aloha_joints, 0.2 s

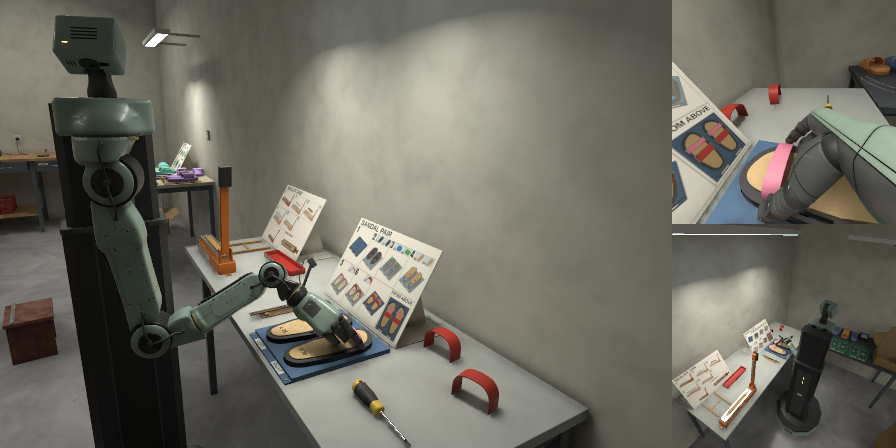R joints -74 1 119 -27 -74 85, 300 514 47, -1 66 -75, 100 0 -1, 69, tips 20 -5 149, 19 116 150, 8 52 85, -13 48 75. Torso joints 563. Base. Camera 1203 -54 644, -84 48 -26, 50 87 1
[-1.297, 0.025, 2.069, -0.467, -1.295, 1.490, 0.60, 0.020, -0.005, 0.149, 0.019, 0.116, 0.150, 0.008, 0.052, 0.085, -0.013, 0.048, 0.075, 0.563, 0.000, 0.000, 0.000]

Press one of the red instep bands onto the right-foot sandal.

[-1.297, 0.024, 2.069, -0.467, -1.295, 1.490, 0.60, 0.020, -0.004, 0.149, 0.020, 0.117, 0.150, 0.008, 0.052, 0.089, -0.013, 0.048, 0.079, 0.563, 0.000, 0.000, 0.000]
